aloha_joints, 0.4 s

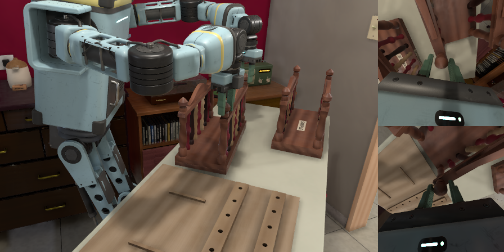R joints 93 43 -82 101 -93 95 95, 461 -217 225, -1 0 -100, 61 79 0, 37. L joints 107 18 -105 67 102 -81 -90, 565 126 227, 1 0 -100, -68 73 -1, 37. Torso joints 512. Base. Camera 373 -1125 585, -3 91 -42, 100 4 2
[1.872, 0.314, -1.838, 1.161, 1.784, -1.420, -1.577, 0.34, 1.616, 0.757, -1.424, 1.763, -1.630, 1.657, 1.650, 0.34, 0.512, 0.000, 0.000, 0.000]

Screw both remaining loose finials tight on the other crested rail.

[1.892, 0.308, -1.879, 1.161, 1.819, -1.398, -0.669, 0.34, 1.635, 0.756, -1.450, 1.765, -1.624, 1.645, 0.742, 0.34, 0.512, 0.000, 0.000, 0.000]
